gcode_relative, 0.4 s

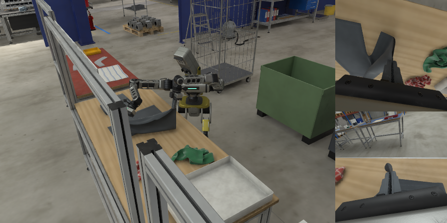R 572 -507 934, 74 -50 -45, -55 -83 1, 5. L 476 -115 1010, 15 -21 -97, 82 57 0, 4. Base. Camera 2148 143 1977, -85 -15 -51, -14 99 -6

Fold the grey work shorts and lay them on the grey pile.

T1 G91 G1 X20.6 Y24.5 Z-0.1 A0.1 B-0.1 C2.4 S0.0
T2 G91 G1 X4.4 Y19.1 Z0.0 A0.0 B0.0 C2.2 S6.0
M100 (base) 0.0 0.0 -2.7
